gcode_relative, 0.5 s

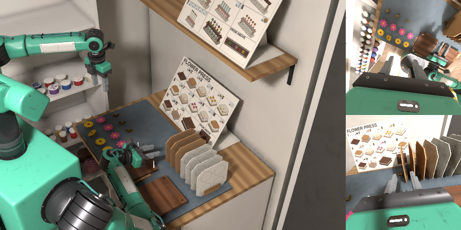R 633 32 127, 92 -29 -26, -30 -96 1, 37. L 609 295 354, -1 0 -100, -4 -100 0, 54. Base. Camera -283 -822 1366, 59 49 -64, 64 -77 0

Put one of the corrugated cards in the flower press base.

T1 G91 G1 X18.0 Y-6.2 Z-21.3 A-0.1 B0.0 C-0.1 S17.7
T2 G91 G1 X13.3 Y63.1 Z-91.6 A-0.1 B-0.4 C-4.1 S54.5
